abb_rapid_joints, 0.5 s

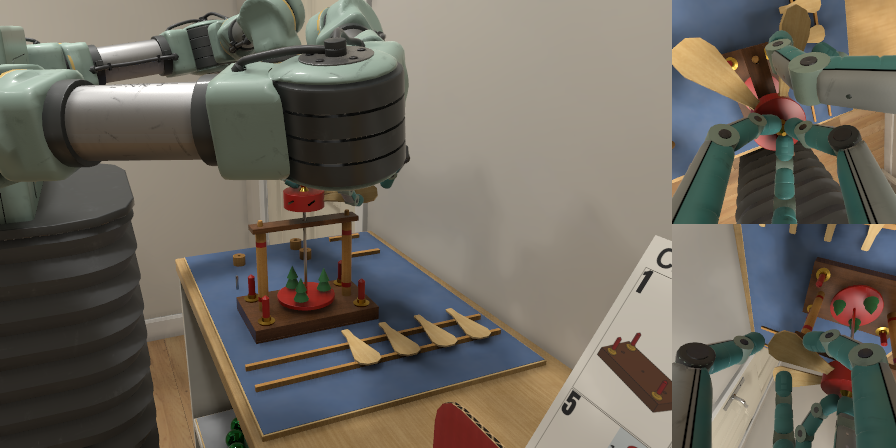R joints 92 39 -80 110 -120 85 69, 536 -81 231, 31 39 -87, -91 39 -15, 43, tips 0 -29 146, 26 14 146, -26 15 146. L joints 96 19 -80 106 -116 100 -18, 457 -32 236, 8 -28 -96, 25 -92 30, 7, tips 0 9 145, 11 -5 146, -11 -6 146. Torso joints 365. Base. Camera 179 -814 447, 37 87 -32, 92 -39 0
T_ROB_R: MoveAbsJ [92.2,38.9,-80.0,109.9,-119.8,85.2,68.6], vmax, fine, tool0;
T_ROB_R: g_MoveTo 43.1;
T_ROB_R: Set_thumb [0.0,-29.4,146.0];
T_ROB_R: Set_index [25.7,14.4,146.3];
T_ROB_R: Set_middle [-25.9,14.7,146.1];
T_ROB_L: MoveAbsJ [96.2,19.0,-80.3,105.7,-116.0,99.6,-17.5], vmax, fine, tool0;
T_ROB_L: g_MoveTo 7.1;
T_ROB_L: Set_thumb [0.0,9.4,145.4];
T_ROB_L: Set_index [11.4,-5.0,145.8];
T_ROB_L: Set_middle [-11.5,-5.8,146.0];
Set_torso [365.5];
Set_base [0.0,0.0,0.0];

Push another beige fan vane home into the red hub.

T_ROB_R: MoveAbsJ [95.8,44.2,-81.0,114.0,-120.5,95.2,81.0], vmax, fine, tool0;
T_ROB_R: g_MoveTo 43.3;
T_ROB_R: Set_thumb [0.0,-29.0,146.0];
T_ROB_R: Set_index [25.7,14.5,146.3];
T_ROB_R: Set_middle [-26.3,14.7,146.2];
T_ROB_L: MoveAbsJ [96.1,19.1,-80.4,105.6,-116.1,99.6,-17.6], vmax, fine, tool0;
T_ROB_L: g_MoveTo 0.0;
T_ROB_L: Set_thumb [0.0,7.1,144.5];
T_ROB_L: Set_index [6.7,-2.3,144.0];
T_ROB_L: Set_middle [-5.7,-6.8,144.2];
Set_base [0.0,-0.2,0.0];
